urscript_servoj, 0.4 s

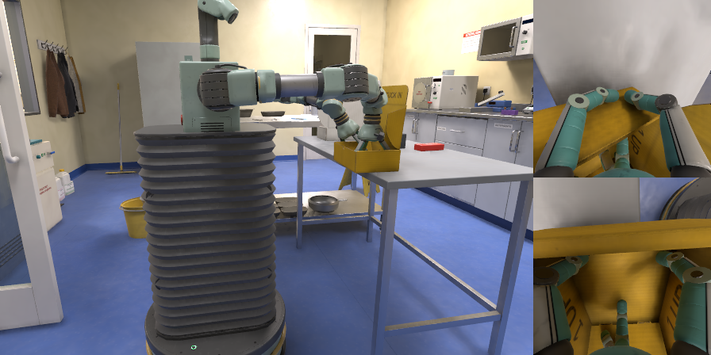R joints 93 9 -104 65 -109 95 63, 589 -37 817, -1 1 -100, -80 60 1, 105, tips 0 -60 146, 52 30 146, -53 30 147. L joints 90 31 -99 97 -146 80 83, 636 135 834, 54 -3 -84, 73 52 45, 31, tips 0 12 144, 12 -7 144, -39 -22 146. Torso joints 262. Base. Camera 9 -1133 1071, 17 95 -25, 98 -17 -1
servoj([1.6295, 0.1578, -1.8104, 1.1318, -1.9076, 1.6590, 1.0990]) # right
rq_move(66) # right
set_thumb([0.000, -0.060, 0.146]) # right
set_index([0.052, 0.030, 0.146]) # right
set_middle([-0.053, 0.030, 0.147]) # right
servoj([1.5667, 0.5448, -1.7355, 1.6989, -2.5418, 1.3925, 1.4486]) # left
rq_move(199) # left
set_thumb([0.000, 0.012, 0.144]) # left
set_index([0.012, -0.007, 0.144]) # left
set_middle([-0.039, -0.022, 0.146]) # left
set_torso([0.262])
set_base([0.000, 0.000, 0.0000])

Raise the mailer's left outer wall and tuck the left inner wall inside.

servoj([1.6118, 0.1468, -1.8198, 1.1005, -1.8964, 1.6656, 1.0622]) # right
rq_move(93) # right
set_thumb([0.000, -0.061, 0.147]) # right
set_index([0.051, 0.030, 0.147]) # right
set_middle([-0.045, 0.030, 0.148]) # right
servoj([1.5561, 0.5395, -1.7371, 1.6837, -2.5454, 1.3838, 1.4471]) # left
rq_move(215) # left
set_thumb([0.000, 0.009, 0.144]) # left
set_index([0.008, -0.005, 0.143]) # left
set_middle([-0.032, -0.018, 0.145]) # left
set_base([0.000, 0.000, 0.0004])
